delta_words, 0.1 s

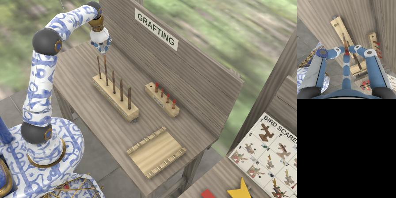R -186 968 1087, 8 99 10, 95 -5 -31, 14, tips 0 -14 145, 14 7 146, -13 7 146. Base. Camera 2067, 3 78 63, 100 -4 0

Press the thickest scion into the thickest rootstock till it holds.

R up 10 open 12t500491501i506504501m493504501 B500500500
